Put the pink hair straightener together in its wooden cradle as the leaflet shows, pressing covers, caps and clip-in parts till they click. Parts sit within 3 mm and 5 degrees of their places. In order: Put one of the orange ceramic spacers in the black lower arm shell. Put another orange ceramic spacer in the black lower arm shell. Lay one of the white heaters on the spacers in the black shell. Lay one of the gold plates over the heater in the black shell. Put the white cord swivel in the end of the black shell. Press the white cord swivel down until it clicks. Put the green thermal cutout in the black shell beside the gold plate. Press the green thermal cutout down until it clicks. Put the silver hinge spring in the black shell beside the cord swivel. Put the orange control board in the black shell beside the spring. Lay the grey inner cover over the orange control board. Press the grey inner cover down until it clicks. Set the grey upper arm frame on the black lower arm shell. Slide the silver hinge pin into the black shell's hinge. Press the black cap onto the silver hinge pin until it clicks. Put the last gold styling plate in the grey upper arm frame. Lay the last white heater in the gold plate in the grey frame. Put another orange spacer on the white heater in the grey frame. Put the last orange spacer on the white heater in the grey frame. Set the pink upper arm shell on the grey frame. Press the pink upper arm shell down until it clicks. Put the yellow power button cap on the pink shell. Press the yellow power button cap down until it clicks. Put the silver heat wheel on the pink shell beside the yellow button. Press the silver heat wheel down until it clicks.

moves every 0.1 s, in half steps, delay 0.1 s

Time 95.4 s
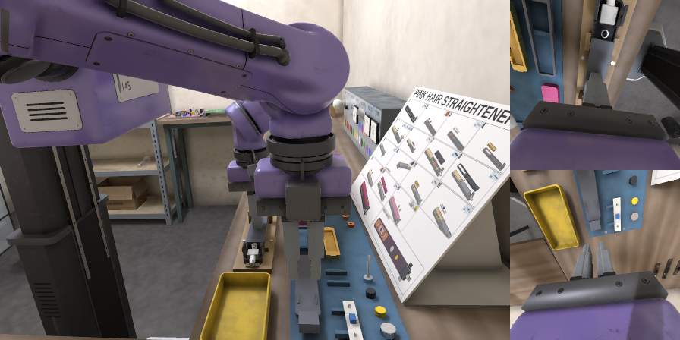C519 R511561332500600500599500489014e442482292 L497581400501600500401501511000e505498479

hold
hold
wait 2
L498494500
L500480504
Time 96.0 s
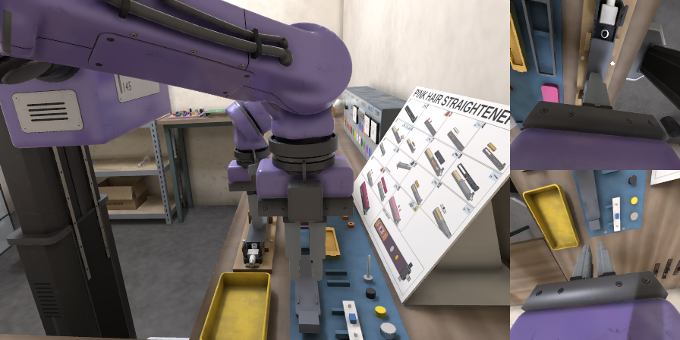C519 R511561331500600500599500489014e442482292 L497581400500600500401500511000e505498479

L503452520492500502500e504480546
L508430544486500501500e502474582
Re496508498 L515422575482500501500
R500502508500500500535 L519430603482500501500
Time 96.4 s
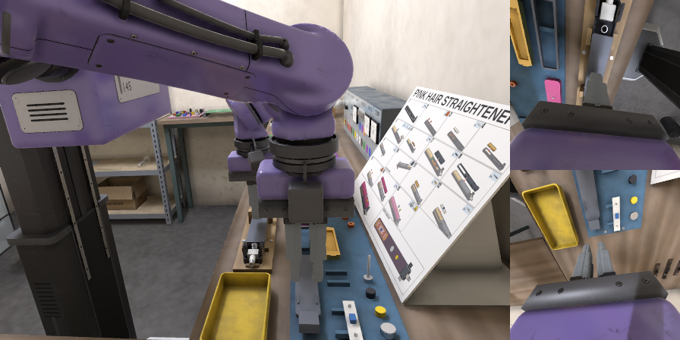C519 R511561331500600500599500489014e442482292 L497575403500600496401500511000e505495485

R504512538 L522442621484500503500
R511522573 L524450629486500503500
R515534603500498500500 L524458633486500503500
R519542617 L526466637486500503500
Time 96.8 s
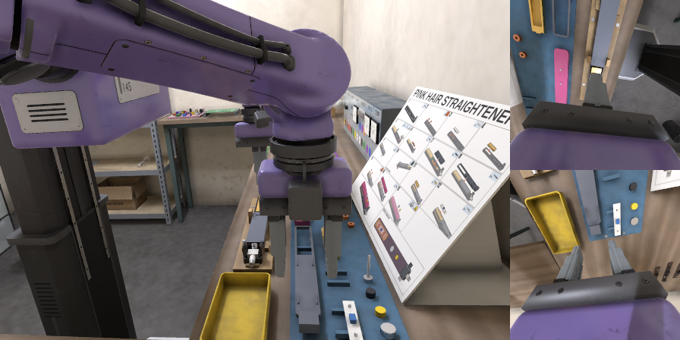C519 R512563336500600500599500489049e445482293 L501565420499599487401501511000e501490510

R517552615 L524472639486500503500
R513558603 L524478637486500501500
R509560574 L524486633486500501500
R506556544 L522494625484500503500
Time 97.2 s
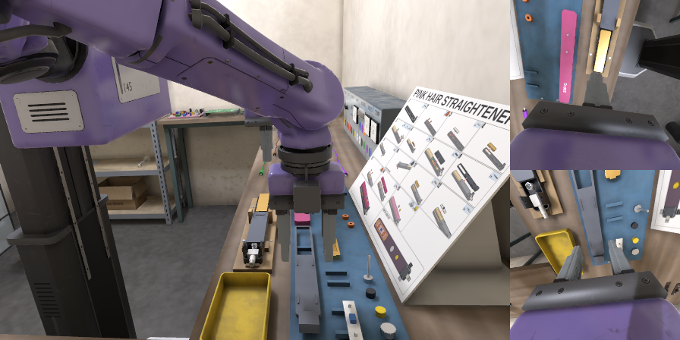C519 R515570354499600500599501490049e460482300 L505559443498597478401500511000e485488534

R503540520 L517506603484500503500
L513516575484500503500
L508518544488500501500
hold
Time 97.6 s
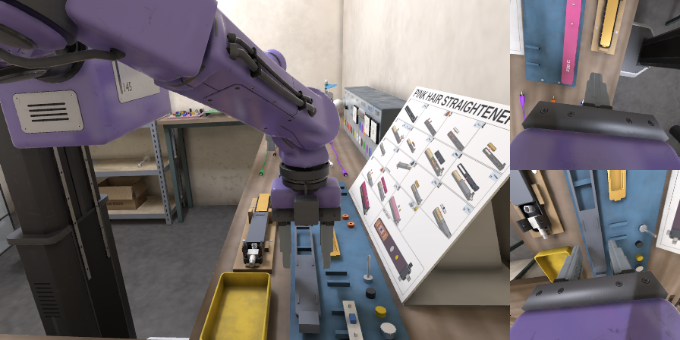C519 R515578360499600500599500490049e466484304 L508559461497595468401500511000e467489548

hold
hold
hold
R498508498
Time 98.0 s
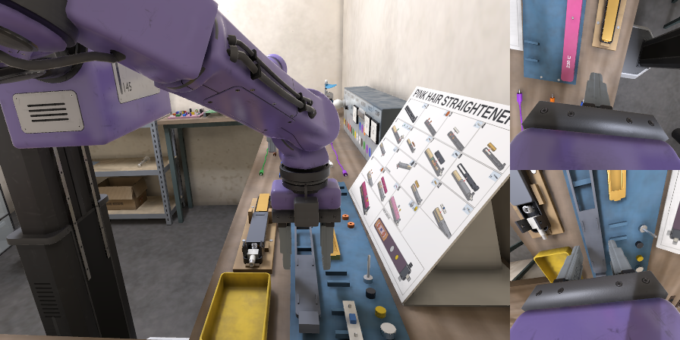C519 R515578360500600500599500490049e466484304 L508561463496594466401500511000e464490550

R496518496
R496534496
R498542498
R500536500
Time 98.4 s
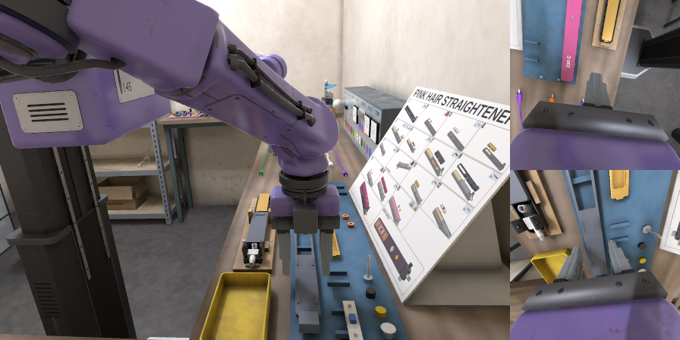C519 R515581360500600500599500490049e466485304 L508561463496594466401500511000e464490550

R502522500500500498500
R500510500
hold
hold
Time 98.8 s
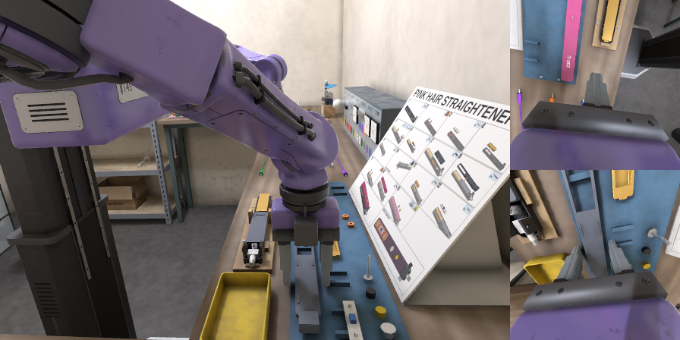C519 R515585360500600500599500490049e468487305 L508561463496594466401500511000e464490550

R500500500500500500460
R500500500500500500460
R500500500500500500463
hold
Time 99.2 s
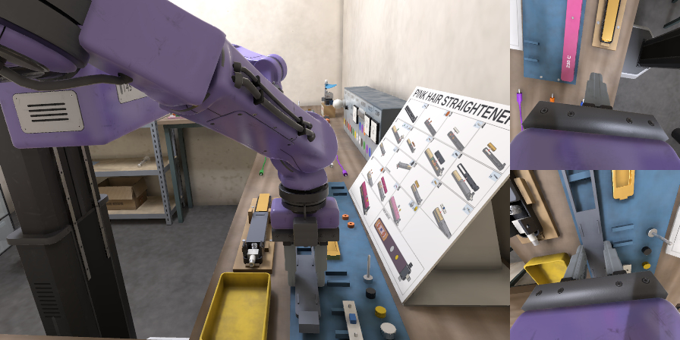C519 R515585360500600500599500490033e467488305 L508561463496594466401500511000e464490550

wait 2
R493472518498500494500
R484448539499500488500e492486496
R473436569499500484500
R460442588499500486500
R453454604499500486500
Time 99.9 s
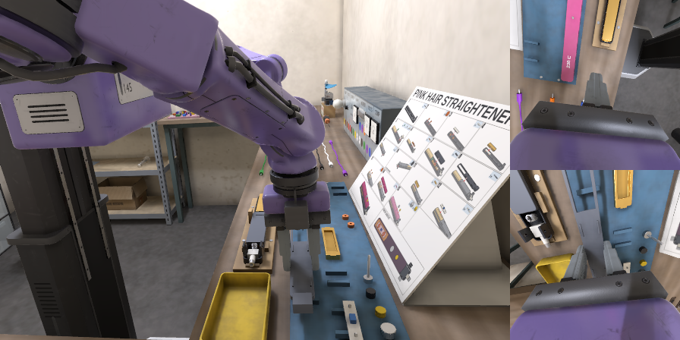C519 R513579365506600500599494490033e467486304 L508561463496594466401500511000e464490550

R451462610499500488500
R451472614499500488500
R451480614499500486500
R451490610499500484500e565504573
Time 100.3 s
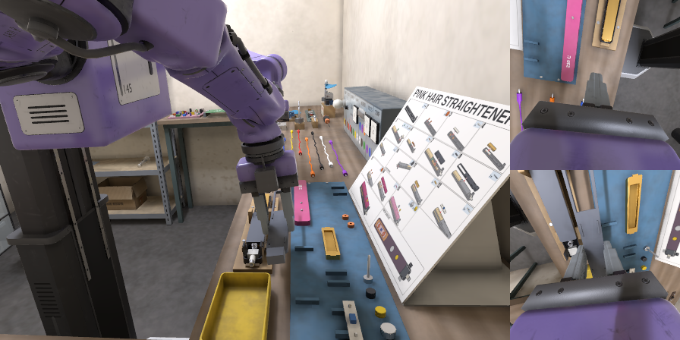C519 R504572384514599498598486490033e476482313 L508561463496594466401500511000e464490550

R455502598499500484500e560514577
R469518571501500486500
R482534541500500490500
R491530518
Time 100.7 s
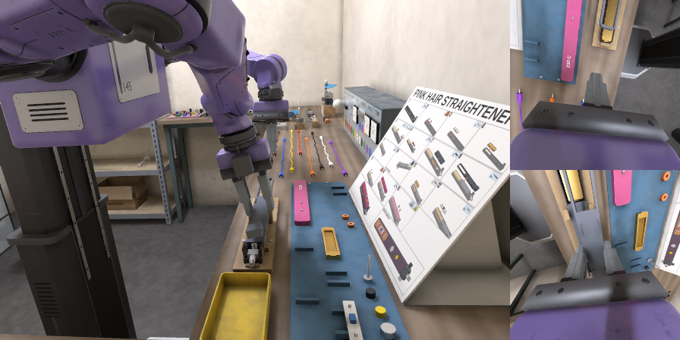C519 R498572398522598497597478490033e483484323 L508561463496594466401500511000e464489550

R498518506
hold
hold
hold
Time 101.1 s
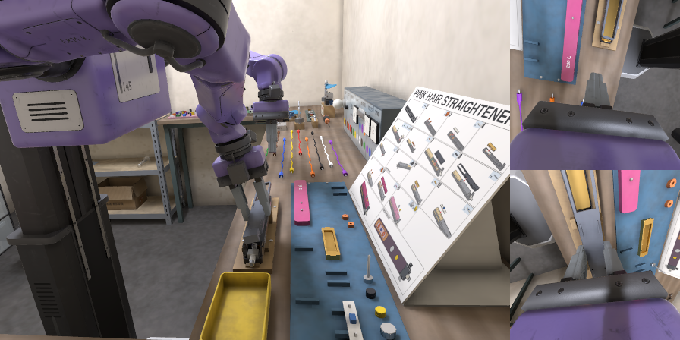C519 R497576400524597497596476490033e485487326 L508561463496594466401500511000e464489550

hold
R500502498
R500504498
R500508500
R500508500
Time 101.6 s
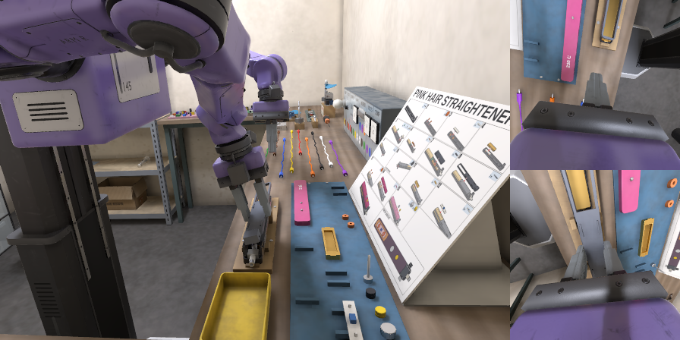C519 R497576400524597497596476490033e485487326 L508561463496594466401500511000e464489550

R498508500
R498506500500500504500
R496504500500498508500
R496504502502498510500
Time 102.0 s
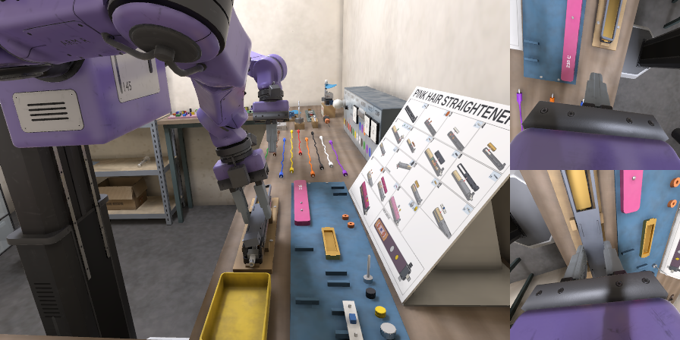C519 R497578400523597497597477490033e485488326 L508561463496594466401500511000e464489550

R496502502501500512500
R496504500503500518500
R498506500503500524500
R498506500503500528500
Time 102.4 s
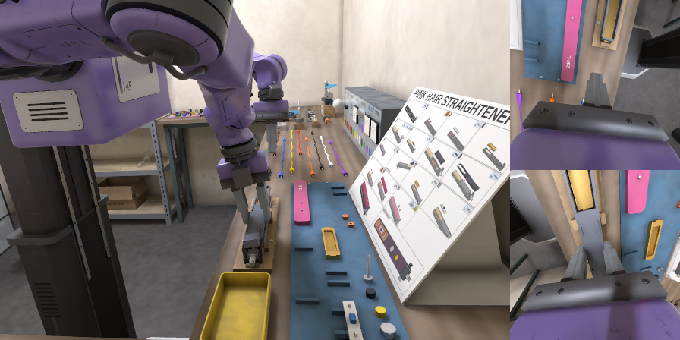C519 R497578400513599499599487490033e485489325 L508561463496594466401500511000e464489550

R498506500503500526500
R498506500503500518500
R500506500502500510500
R500508500
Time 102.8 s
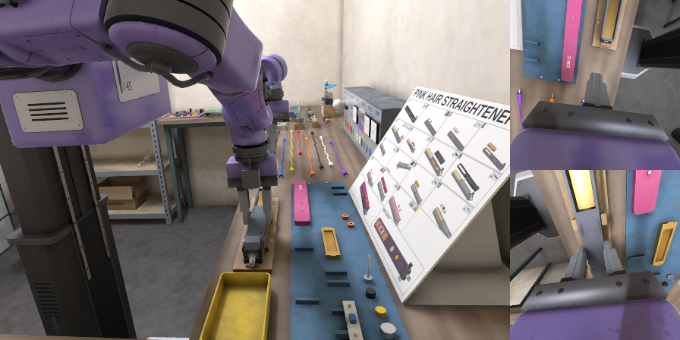C519 R497579400501600500599499490033e485490325 L508561463496594466401500511000e464489550

R500510500
hold
hold
hold
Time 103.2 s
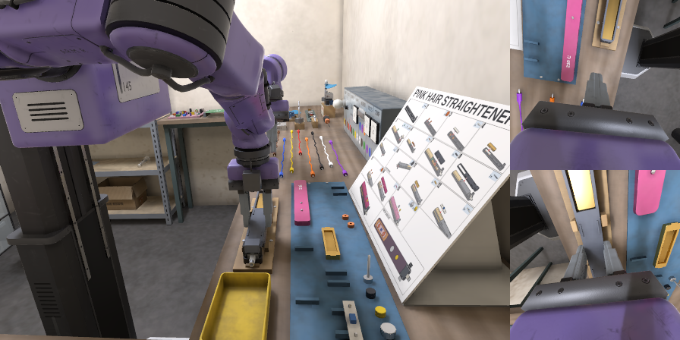C519 R497581400500600500599500490033e485491325 L508561463496594466401500511000e464489550

R500502498500500500510
R500502498500500500505
R500498500
R502478500502506496500
